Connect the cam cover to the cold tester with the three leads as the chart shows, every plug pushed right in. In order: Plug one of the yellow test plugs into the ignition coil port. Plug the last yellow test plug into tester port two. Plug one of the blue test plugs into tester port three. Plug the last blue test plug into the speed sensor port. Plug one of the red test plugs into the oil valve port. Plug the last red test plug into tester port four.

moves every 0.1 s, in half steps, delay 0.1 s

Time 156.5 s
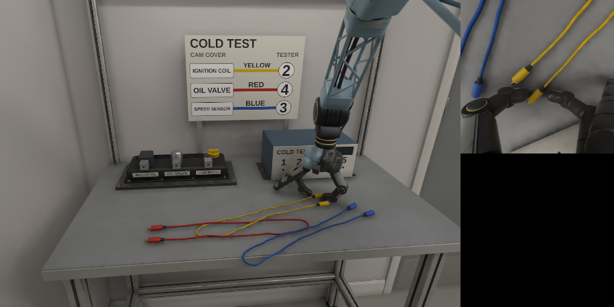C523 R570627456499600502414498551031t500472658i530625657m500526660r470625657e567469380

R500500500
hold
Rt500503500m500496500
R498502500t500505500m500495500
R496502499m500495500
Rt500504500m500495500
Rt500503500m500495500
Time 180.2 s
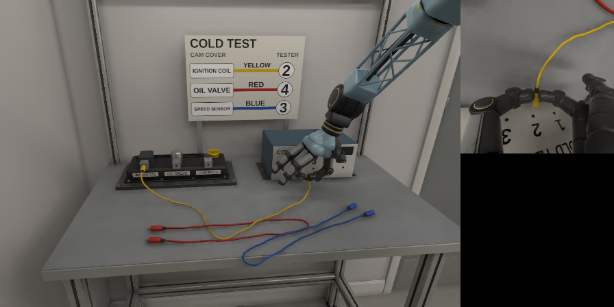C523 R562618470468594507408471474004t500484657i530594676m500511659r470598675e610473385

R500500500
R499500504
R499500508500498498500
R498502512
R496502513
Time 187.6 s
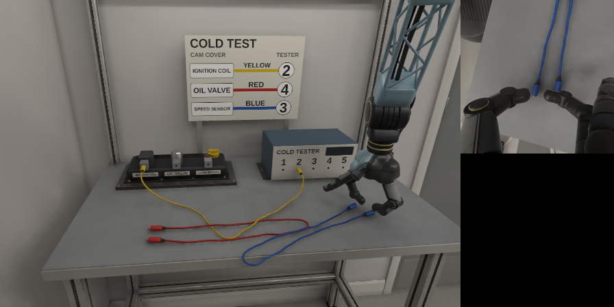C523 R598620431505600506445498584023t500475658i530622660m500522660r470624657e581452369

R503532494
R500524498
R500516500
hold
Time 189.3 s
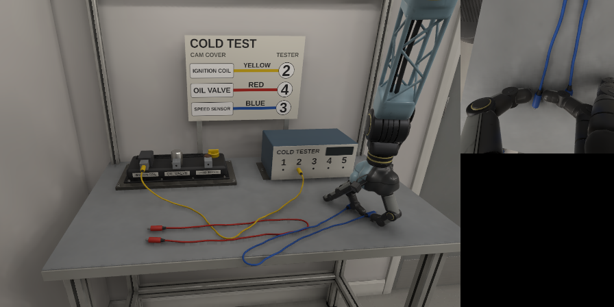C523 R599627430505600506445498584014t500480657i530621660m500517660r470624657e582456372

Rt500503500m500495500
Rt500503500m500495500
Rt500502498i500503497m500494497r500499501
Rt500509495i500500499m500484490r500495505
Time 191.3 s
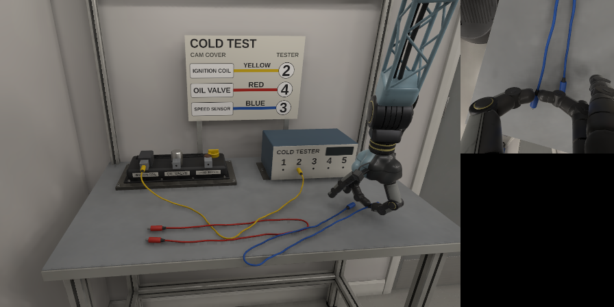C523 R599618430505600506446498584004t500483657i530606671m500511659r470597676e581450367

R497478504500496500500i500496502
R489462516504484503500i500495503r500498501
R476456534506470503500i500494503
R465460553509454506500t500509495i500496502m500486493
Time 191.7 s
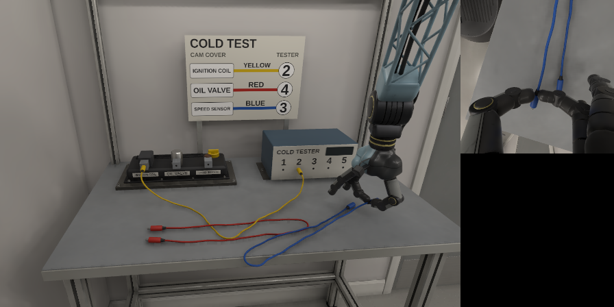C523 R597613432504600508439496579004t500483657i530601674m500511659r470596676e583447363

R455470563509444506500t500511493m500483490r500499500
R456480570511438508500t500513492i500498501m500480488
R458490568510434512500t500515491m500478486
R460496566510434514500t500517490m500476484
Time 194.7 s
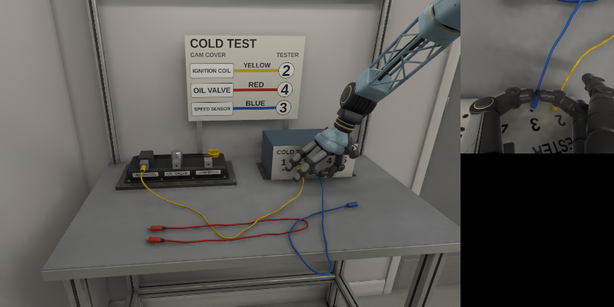C523 R574617476468595505409471472004t500484658i530594677m500511660r470594677e617477387

R498500512
R498500514
R500500500t500510494m500485491r500500499
R501498496t500511493m500483490
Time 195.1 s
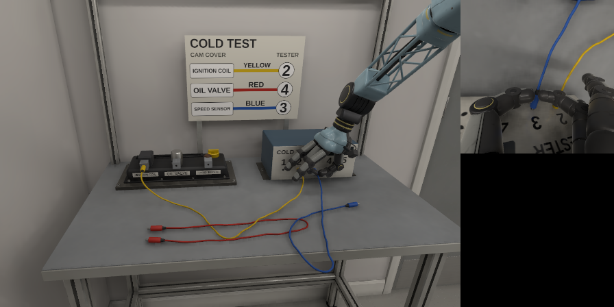C523 R573618477468595505409471472004t500484658i530594677m500511660r470594677e617478387

hold
Rt500512493m500482490r500501500
hold
hold
R499498504t500511494m500484491r500499501
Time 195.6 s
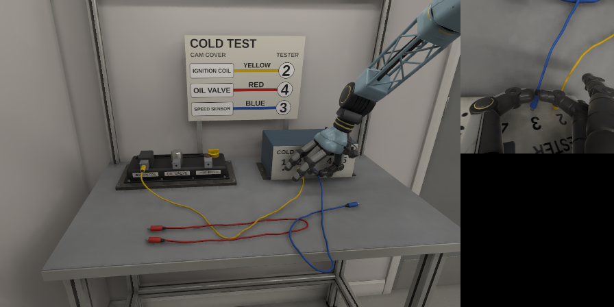C523 R573618477468595505409471472004t500484658i530594677m500511660r470595676e617478387

R498498510t500510495i500499500m500486493
R498498514t500510494i500500499m500485492r500499500
R499496516t500512492m500482489
R499496518t500514491m500479487r500500499
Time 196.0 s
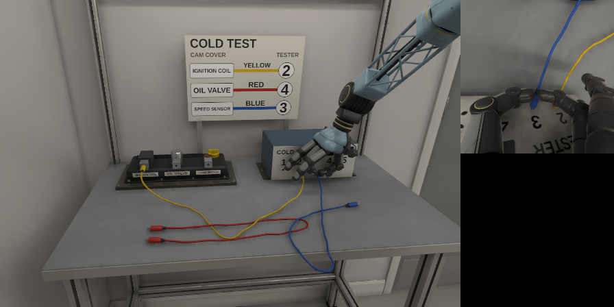C523 R573617478468595505409471472004t500484658i530593676m500511660r470593677e617479387

R499496520t500516490i500501500m500476485
R497498518t500517488m500474482
R498498512500500498500t500519488m500471479r500501500
hold
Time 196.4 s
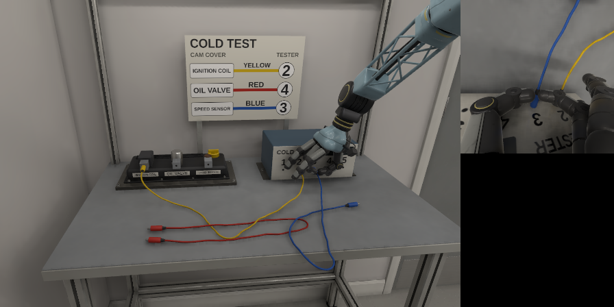C523 R573617479469595505408471472004t500484658i530595676m500511660r470594676e616479388

R498498512500500500500
hold
Rt500514491m500477485
R499498508t500505498m500491496
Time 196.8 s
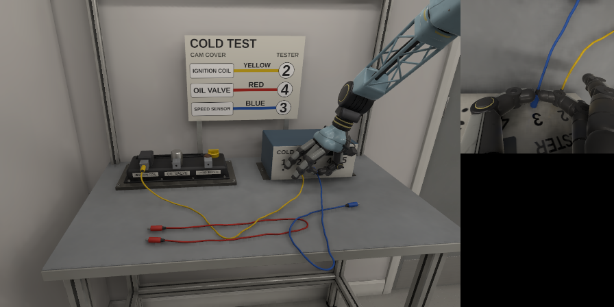C523 R573617479469595505408471472004t500484658i530594676m500511660r470595676e616479388

R502500502t500499500m500499500
Rm500501500
R500500502t500499500
R500496500t500499500m500501500
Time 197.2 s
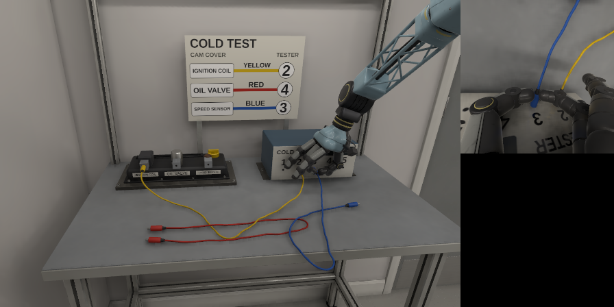C523 R573617479469595505408471472007t500483658i530594676m500513661r470595676e616479388

R503492496t500497500m500502500
R507486493t500493499i500510495m500508499r500510495
R508482489t500491499i500519489m500509499r500517491
R507478483500504500500t500495500i500520489r500520488
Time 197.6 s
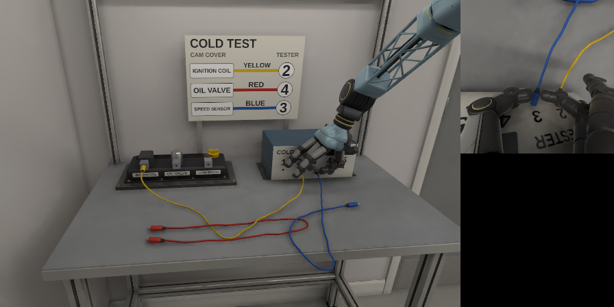C523 R575614478469595505408471472018t500478658i530602672m500519660r470602673e617477386

R506478475498508498500i500519487r500516489
R511472461499522496500i500513491m500501500r500514489
R517470448497538493500i500509493r500510492
R523470439497554491500
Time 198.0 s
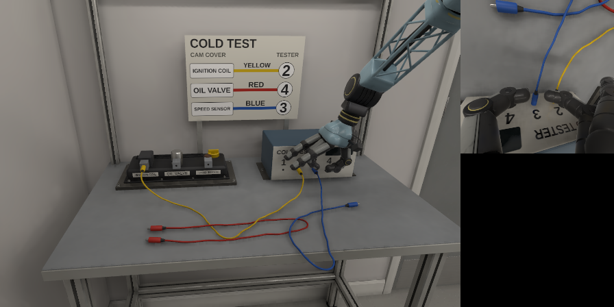C523 R577609471472596509405473487024t500475658i530622659m500522660r470621660e615466380

R525478437495560491500i500502498r500504497
R527484440493564491500
R528488444491566490500i500502498
R526492446489566492500i500504496
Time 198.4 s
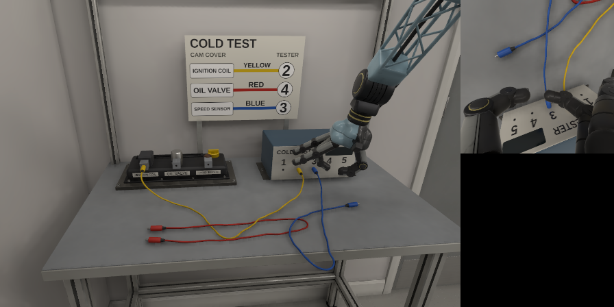C523 R583606459483597515407479531024t500475658i530621660m500522660r470625657e603453370

R525494447489564492500
R527498450489564494500
R527498450489564494500
R529502448487564496500
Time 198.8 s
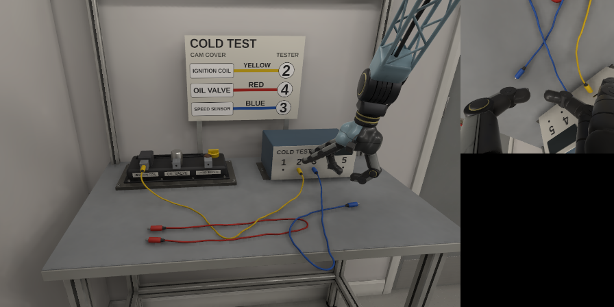C523 R588605448493599514431486571024t500475658i530622659m500522660r470625657e591447365

R529508450487564496500
R523524461486564498500e444512507
R512538476488564500500
R498548502488556500500
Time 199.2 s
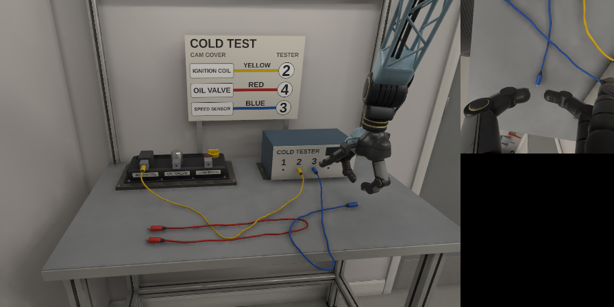C523 R593610440499600506475494597024t500475658i530622659m500522660r470625657e581449365

R486550522490546500500
R484546524494530501500
R489534514498514500500
R499516504
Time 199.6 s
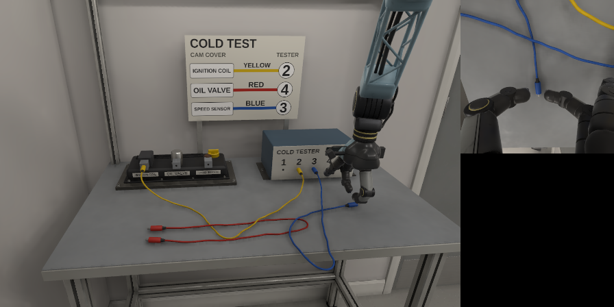C523 R591618443500600501493498600024t500475658i530622659m500522660r470625657e575457373

hold
hold
hold
R498506498500502502500
R496516497500504502500
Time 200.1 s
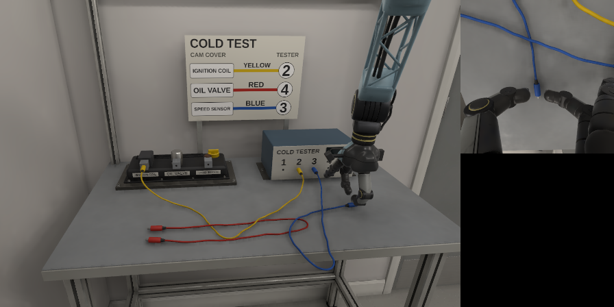C523 R591619443500600502493498600024t500475658i530622659m500522660r470625657e575458373

R496528497500506500500
R496536497500506500500
R496532499
R500522500
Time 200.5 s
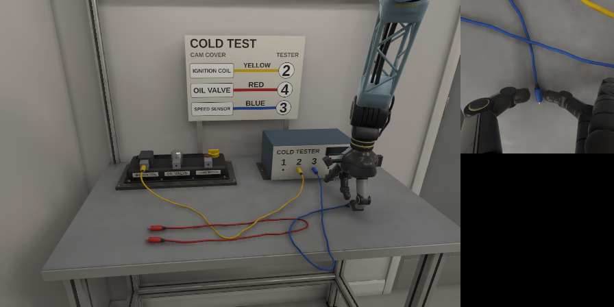C523 R590625443499600502497498600024t500475658i530622659m500522660r470625657e575462376

R500510500
R498506500
hold
hold
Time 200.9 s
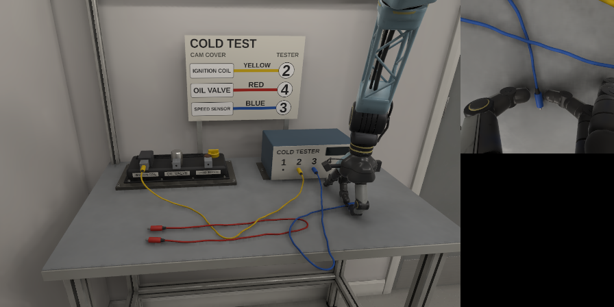C523 R590627443499600501497499600023t500476657i530622659m500522660r470625657e575463377

hold
Rt500503500i500503498m500497500
Rt500504500m500495500
hold
Rt500503501m500495500
Rt500503501m500495500
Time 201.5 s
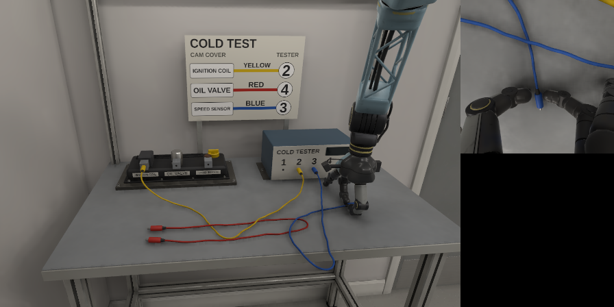C523 R590627443499600501497499600016t500479657i530624657m500518660r470625657e575463377

hold
Rt500503500m500495500
Rt500503500m500500501
Rt500502499i500499501m500495498r500499501
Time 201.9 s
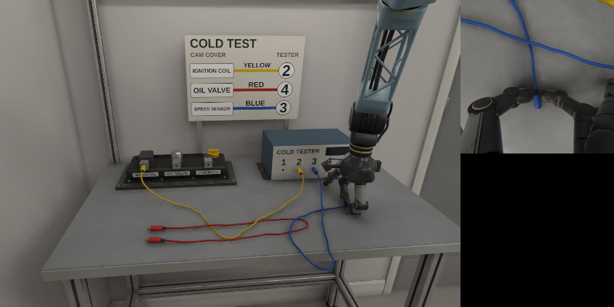C523 R590627443499600501497499600009t500481657i530624657m500514660r470625657e575463377

Rt500508495i500494505m500484490r500494505
Rt500514491i500493506m500475483r500493506
Rt500516490i500492506m500474481r500493506
R502500500t500517491i500492506m500474483r500492506
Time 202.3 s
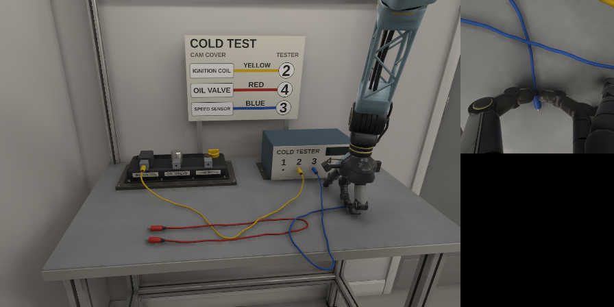C523 R590627443499600502497498600005t500483656i530619661m500511658r470620661e575463377

R500496500t500515492i500492506m500476485r500492506
R500490500t500516491i500492505m500474482r500492506
R500482498i500492505m500473481r500492505
R500476498t500513493i500492505m500477485r500492505
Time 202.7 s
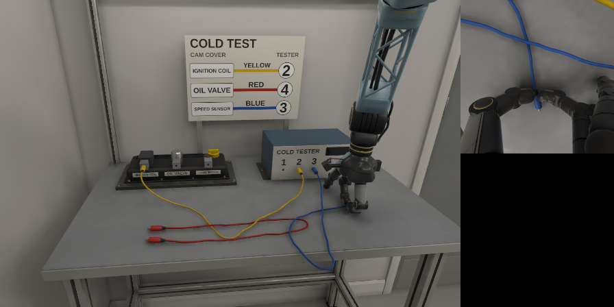C523 R590626443499600502497498600004t500484656i530611667m500511659r470613667e575461376

R500470500t500510495i500492505m500482489r500492505
R500470500t500507497i500492505m500487493r500492505
R500474500t500506497i500492504m500488493r500492505
R500484500i500491504r500492504
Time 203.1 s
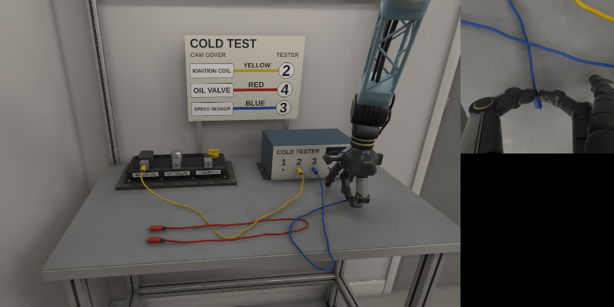C523 R590620443499600502497498600004t500483657i530602673m500511659r470603673e575458373

hold
hold
Ri500498501r500498501
hold
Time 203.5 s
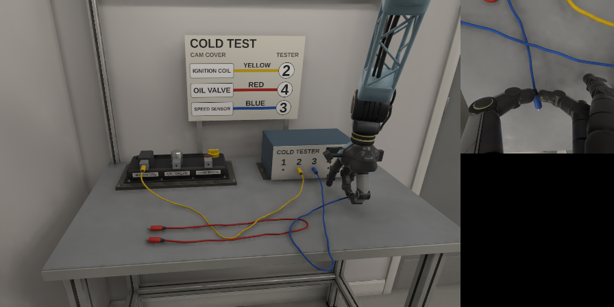C523 R590619443499600502497498600005t500483657i530594676m500511659r470596676e575458373

R501492496
R500480490
R491468470502496500500
R475458445504488501500
R448456426506478501500
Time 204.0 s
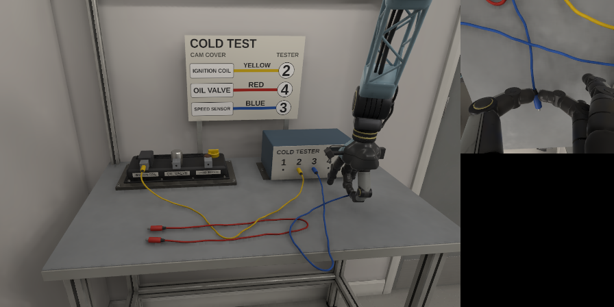C523 R589614439499600503496497600005t500483657i530594676m500511659r470596676e575451366

R420458423510470504500t500508496m500486492r500499500
R395466437511462504500m500487492
R383474460511458506500t500509495m500485491
R375480481511454508500t500511494m500482489
